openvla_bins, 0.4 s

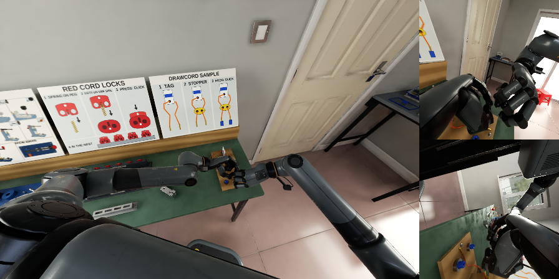R 122 170 617, -53 16 83, -79 25 -56, 5, tips 17 31 107, 25 62 109, 6 44 75, -13 40 66. L 114 156 623, 68 71 18, -60 68 -42, 0, tips 16 -41 107, 24 -50 108, 6 -44 69, -13 -41 61. Base. Head 15 49. Camera 1455, 0 -66 -75

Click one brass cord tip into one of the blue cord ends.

141 127 115 127 132 131 14 128 128 128 128 128 128 128 128 128 128 128 128 129 128 129 133 128 133 0 128 129 128 128 128 128 128 128 128 128 128 128 128 128 128 128 128
